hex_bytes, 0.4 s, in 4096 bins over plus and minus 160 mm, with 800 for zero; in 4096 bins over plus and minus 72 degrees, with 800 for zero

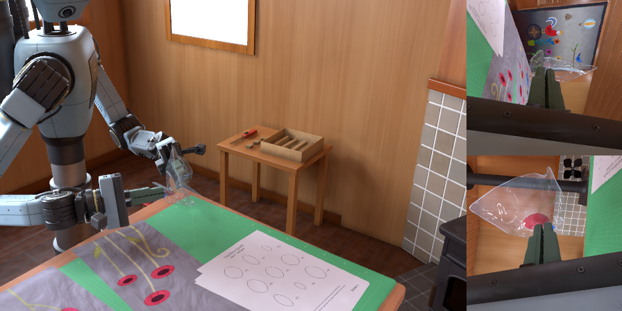R -164 524 945, 95 -5 30, 13 95 -27, 2. L -117 527 1039, 34 -7 -94, -33 -94 -5, 2. Camera 661, 0 42 91, 100 -1 0

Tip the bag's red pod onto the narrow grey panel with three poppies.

7D57FD86F8208B993CFFF8A37CB7E4800854694FB3
